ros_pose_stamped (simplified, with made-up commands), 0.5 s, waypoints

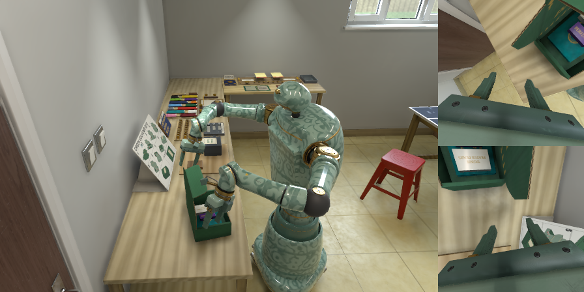R 592 -128 178, 33 12 -94, 94 6 34, 62. L 585 311 200, 36 6 -93, -79 -52 -33, 62. Base. Camera 780 1081 990, -24 -83 -50, -96 28 0
right_pose: {position: {x: 0.5916, y: -0.1284, z: 0.1782}, orientation: {x: 0.667, y: 0.724, z: 0.156, w: 0.083}}
right_gripper: {position: 0.0625}
left_pose: {position: {x: 0.5850, y: 0.3110, z: 0.2003}, orientation: {x: -0.859, y: 0.478, z: -0.144, w: 0.115}}
left_gripper: {position: 0.0617}
base: {forward: 0.0000, left: 0.0000, turn_left: 0.000}

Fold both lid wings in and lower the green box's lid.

right_pose: {position: {x: 0.6461, y: -0.1225, z: 0.1926}, orientation: {x: 0.682, y: 0.702, z: 0.157, w: 0.136}}
left_pose: {position: {x: 0.6494, y: 0.3155, z: 0.1994}, orientation: {x: -0.752, y: 0.621, z: -0.162, w: 0.150}}
base: {forward: 0.0000, left: 0.0002, turn_left: 0.000}
